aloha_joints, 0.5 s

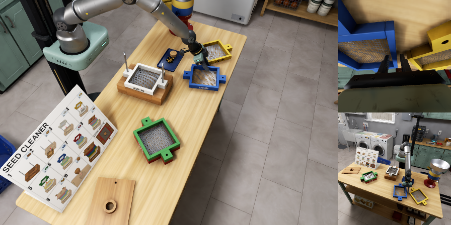R joints -17 58 5 78 -30 12 30, 738 245 24, 52 14 -84, -27 96 -1, 30. Torso joints 527. Base. Camera 953 -800 1052, -22 53 -82, 91 41 1
[-0.299, 1.018, 0.086, 1.361, -0.519, 0.217, 0.526, 0.28, 0.527, 0.000, 0.000, 0.000]

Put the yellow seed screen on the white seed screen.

[-0.268, 0.977, 0.249, 1.333, -0.583, 0.326, 0.437, 0.28, 0.527, 0.000, 0.000, 0.000]
